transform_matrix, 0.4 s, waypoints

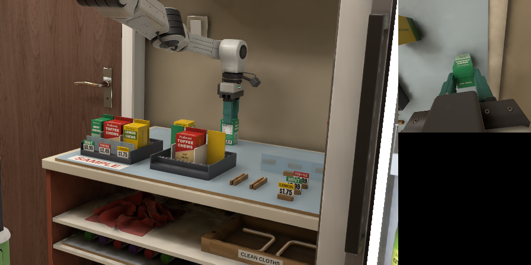R 999 5 96, 0 0 -100, 100 6 0, 39. Base. Camera -579 -747 436, 85 47 -22, 49 -87 4
matrix: -0.062 0.998 0.000 0.999 0.998 0.062 -0.001 0.005 -0.001 0.000 -1.000 0.096; gripper: 0.039
base: 0.000 0.000 0.000

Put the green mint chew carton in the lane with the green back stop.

matrix: -0.075 0.997 0.001 0.985 0.997 0.075 0.001 0.008 0.001 0.001 -1.000 0.126; gripper: 0.037
